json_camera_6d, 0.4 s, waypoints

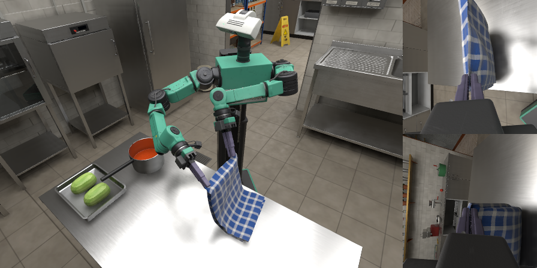R 17 174 784, 58 72 -37, -28 61 74, 2. L 118 77 890, 22 97 -2, -67 17 72, 3. Camera 831, -4 -79 -61
{"right": {"position": [0.017, 0.174, 0.784], "rotation": [-0.761, 0.329, -0.559, -0.285, 0.605, 0.743], "gripper": 0.002}, "left": {"position": [0.118, 0.077, 0.890], "rotation": [-0.707, 0.146, -0.692, -0.671, 0.170, 0.721], "gripper": 0.003}}

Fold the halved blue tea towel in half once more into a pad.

{"right": {"position": [0.017, 0.174, 0.784], "rotation": [-0.761, 0.329, -0.559, -0.284, 0.606, 0.743], "gripper": 0.000}, "left": {"position": [0.119, 0.077, 0.890], "rotation": [-0.706, 0.146, -0.693, -0.672, 0.170, 0.721], "gripper": 0.000}}
